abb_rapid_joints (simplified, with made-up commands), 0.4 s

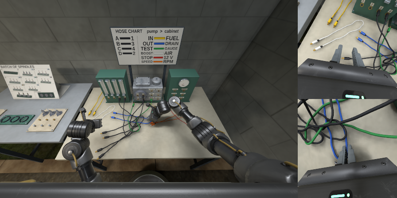R joints 39 6 -40 67 -70 -39 31, 546 7 19, 12 49 -86, 97 -23 0, 5. L joints -1 -9 26 134 -32 -89 12, 452 343 139, 62 18 -77, 18 -98 -8, 31. Torso joints 875. Base. Head 0 48. Camera 129 0 719, 67 0 -74, 0 -100 0
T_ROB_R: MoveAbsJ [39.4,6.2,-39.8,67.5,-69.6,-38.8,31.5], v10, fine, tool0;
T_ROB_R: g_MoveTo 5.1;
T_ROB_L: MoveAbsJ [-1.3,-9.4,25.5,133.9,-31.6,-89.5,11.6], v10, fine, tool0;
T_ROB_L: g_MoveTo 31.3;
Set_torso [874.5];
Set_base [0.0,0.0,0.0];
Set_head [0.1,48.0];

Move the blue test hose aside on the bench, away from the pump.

T_ROB_R: MoveAbsJ [39.9,10.4,-39.4,73.6,-74.5,-36.9,37.5], v80, fine, tool0;
T_ROB_R: g_MoveTo 0.0;
T_ROB_L: MoveAbsJ [-1.2,-9.5,25.5,134.0,-31.5,-89.7,11.4], v10, fine, tool0;
Set_torso [873.6];
